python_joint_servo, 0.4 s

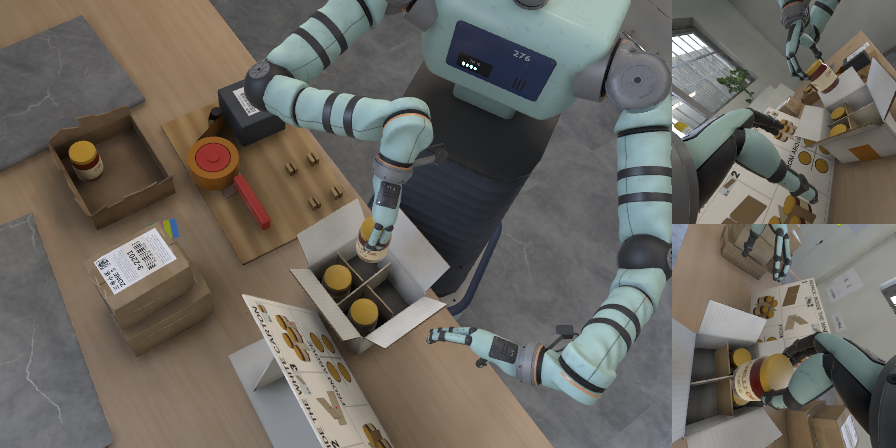R joints 71 38 -48 120 91 -129 104, 473 -59 257, 3 -13 -99, 96 29 -1, 45, tips 12 11 104, 18 69 105, 3 68 105. L joints 60 40 -22 65 134 -94 -36, 595 150 237, 4 -42 -91, -10 90 -42, 81, tips 13 10 103, 18 -89 104, 3 -89 105. Torso joints 238. Base. Camera 1031 52 1282, -46 -15 -88, -45 89 8
right.servo_j([1.248, 0.667, -0.829, 2.090, 1.583, -2.255, 1.814])
right.gripper.move(0.045)
right.move_thumb(0.012, 0.011, 0.104)
right.move_index(0.018, 0.069, 0.105)
right.move_middle(0.003, 0.068, 0.105)
left.servo_j([1.045, 0.692, -0.379, 1.136, 2.347, -1.639, -0.628])
left.gripper.move(0.081)
left.move_thumb(0.013, 0.010, 0.103)
left.move_index(0.018, -0.089, 0.104)
left.move_middle(0.003, -0.089, 0.105)
torso.move(0.238)
base.move(0.000, 0.000, 0.000)

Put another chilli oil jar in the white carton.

right.servo_j([1.221, 0.478, -0.860, 1.956, 1.380, -2.117, 1.585])
right.gripper.move(0.030)
right.move_thumb(0.016, 0.045, 0.094)
right.move_index(0.017, 0.046, 0.100)
right.move_middle(0.003, 0.055, 0.102)
left.servo_j([1.045, 0.693, -0.379, 1.140, 2.347, -1.638, -0.625])
